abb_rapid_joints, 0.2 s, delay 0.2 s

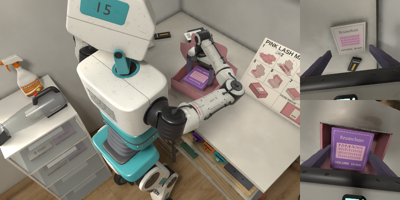R joints 75 10 -73 79 73 -101 60, 493 -20 110, -1 0 -100, -9 100 0, 120. L joints 69 70 -72 74 87 -69 -11, 544 516 88, 30 -7 -95, 22 98 0, 128. Torso joints 368. Base. Camera -260 -551 1081, 37 50 -78, 72 -69 -9
T_ROB_R: MoveAbsJ [75.3,10.5,-73.1,78.7,73.0,-100.9,59.6], vmax, fine, tool0;
T_ROB_R: g_MoveTo 119.9;
T_ROB_L: MoveAbsJ [68.9,70.5,-71.7,74.0,87.1,-68.8,-10.8], vmax, fine, tool0;
T_ROB_L: g_MoveTo 127.5;
Set_torso [367.5];
Set_base [0.0,0.0,0.0];

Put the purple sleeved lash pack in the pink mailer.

T_ROB_R: MoveAbsJ [70.2,7.9,-77.7,73.2,68.5,-93.0,57.7], vmax, fine, tool0;
T_ROB_R: g_MoveTo 112.0;
T_ROB_L: MoveAbsJ [68.8,70.5,-71.7,74.0,87.2,-68.6,-10.9], vmax, fine, tool0;
Set_torso [368.7];
Set_base [0.2,-0.1,0.0];
